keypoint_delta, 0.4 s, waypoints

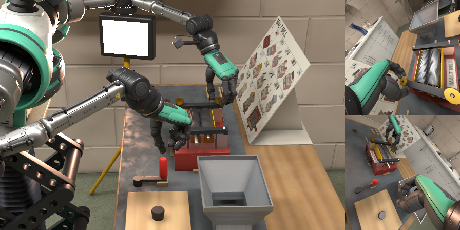R -7 656 1029, 0 100 0, 80 0 60, 18, tips 15 31 124, 23 63 125, 6 64 125, -10 40 66, -21 39 60. L 136 711 1373, -1 100 -1, -67 1 75, 31, tips 15 -23 124, 24 -69 125, 6 -69 125, -10 -40 66, -21 -39 60. Base. Camera 858, 0 49 87, 100 0 0

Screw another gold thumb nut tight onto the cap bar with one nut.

R500500500496500498504500503t500501500r500500500l499500500 L500500499484499465518500536t500500500m500500500r500500500l501500500 B500500500
